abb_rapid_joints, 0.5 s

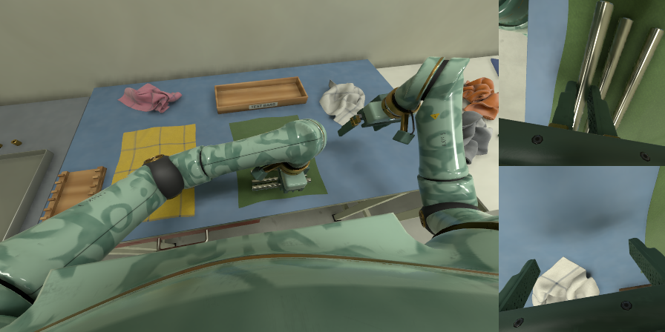R joints 16 40 10 120 163 150 130, 417 -405 960, 26 0 -97, -2 100 -1, 110. L joints 58 -13 -79 91 102 -136 55, 298 -136 903, -1 0 -100, 100 0 -1, 15. Torso joints 348. Base. Camera 127 -10 1365, 47 -7 -88, -15 -99 0
T_ROB_R: MoveAbsJ [15.7,39.7,10.3,120.4,162.6,149.9,129.6], vmax, fine, tool0;
T_ROB_R: g_MoveTo 110.0;
T_ROB_L: MoveAbsJ [57.7,-12.5,-79.4,91.2,102.3,-136.1,55.5], vmax, fine, tool0;
T_ROB_L: g_MoveTo 15.5;
Set_torso [347.7];
Set_base [0.0,0.0,0.0];

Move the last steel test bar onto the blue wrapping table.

T_ROB_L: MoveAbsJ [54.6,-12.8,-79.7,89.0,96.9,-133.5,51.4], vmax, fine, tool0;
T_ROB_L: g_MoveTo 9.6;
Set_base [0.0,0.1,0.0];
